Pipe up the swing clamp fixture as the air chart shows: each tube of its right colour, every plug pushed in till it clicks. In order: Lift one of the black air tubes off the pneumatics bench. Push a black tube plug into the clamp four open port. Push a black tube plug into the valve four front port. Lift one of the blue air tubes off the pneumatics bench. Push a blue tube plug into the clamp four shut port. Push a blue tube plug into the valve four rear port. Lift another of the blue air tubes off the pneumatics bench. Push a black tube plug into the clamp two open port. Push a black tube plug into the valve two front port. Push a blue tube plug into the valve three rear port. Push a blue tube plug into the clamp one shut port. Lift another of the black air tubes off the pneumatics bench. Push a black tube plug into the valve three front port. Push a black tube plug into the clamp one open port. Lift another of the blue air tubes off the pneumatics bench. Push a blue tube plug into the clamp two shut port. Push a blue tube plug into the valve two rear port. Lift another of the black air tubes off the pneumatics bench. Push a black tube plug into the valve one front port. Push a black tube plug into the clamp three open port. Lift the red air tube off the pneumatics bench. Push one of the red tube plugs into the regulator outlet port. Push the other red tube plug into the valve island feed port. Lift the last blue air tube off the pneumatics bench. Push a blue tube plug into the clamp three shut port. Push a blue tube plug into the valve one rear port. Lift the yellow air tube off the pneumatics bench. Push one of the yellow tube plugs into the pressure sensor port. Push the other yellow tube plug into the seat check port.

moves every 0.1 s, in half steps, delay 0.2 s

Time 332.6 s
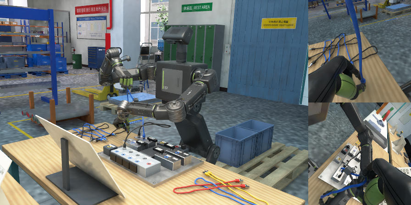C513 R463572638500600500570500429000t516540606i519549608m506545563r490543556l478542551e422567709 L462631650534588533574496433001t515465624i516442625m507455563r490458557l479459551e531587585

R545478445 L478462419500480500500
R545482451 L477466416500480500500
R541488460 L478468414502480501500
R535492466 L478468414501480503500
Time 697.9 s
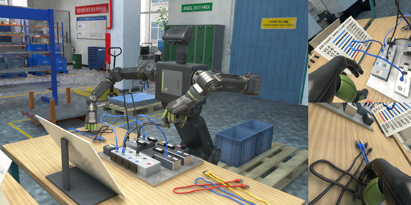C513 R407653678500600500518500402000t517534607i519555608m506543574r490540566l479540560e435568756 L523586527498597524600500507037t515479624i523427625m506427625r490459565l479461559e608549560

Rt500504500i501494499
Rt500502499i500497498
Rt501504497i501496497m500500499
Rt501506496i502493495m500500497r500500497l500500498
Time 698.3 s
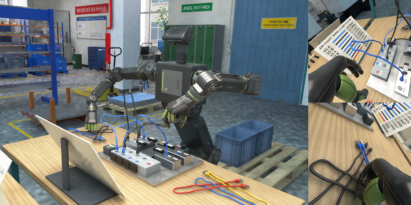C513 R407653678500600500518500402000t517535608i519553610m506543574r490540566l479540560e435568756 L523586527498597524600500507037t515479624i523427625m506427625r490459565l479461559e608549560

Rt501508496i502491495
Rm500500497r500500497l501500497
Rm500500497r500500497
Rm500500497r500500497l501501498
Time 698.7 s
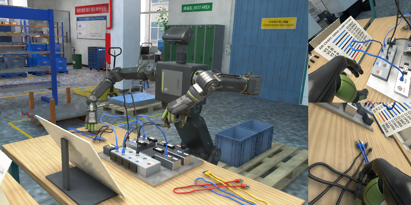C513 R407653678500600500518500402000t518535607i521552608m506543571r490540564l478540558e435568756 L523586527498597524600500507037t515479624i523427625m506427625r490459565l479461559e608549560

Rm500500497r500500497l500500498
Rm500500497r500500497l500500498
Rm500500497l500500498
R501496503m500500497r500501497l500501498
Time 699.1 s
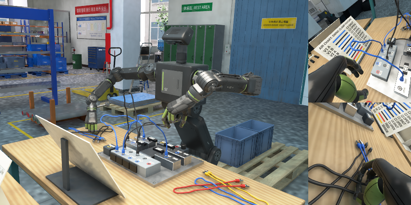C513 R407653678500600500518500402000t518535607i522552609m506543568r490540560l479540555e435568756 L523586527498597524600500507037t515479624i523427625m506427625r490459565l479461559e608549560

R501482503l500501498
R500464500m500501498l500501498
R494444500498500499500r500501499
R487428501496500500500m500501499l500501499
